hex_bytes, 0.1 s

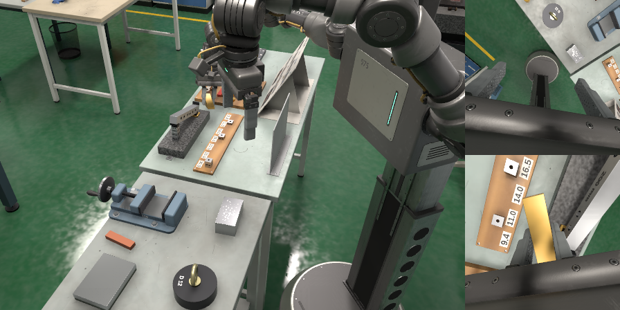R -94 947 1521, -9 96 -26, -95 -16 -26, 28. L 15 472 703, 0 100 0, -35 0 94, 110. Base. Camera 1914, 0 63 78, 100 -1 0

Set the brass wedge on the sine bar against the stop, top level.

7E38A47DD7EC82F96BFF8800800800800800800000800800800
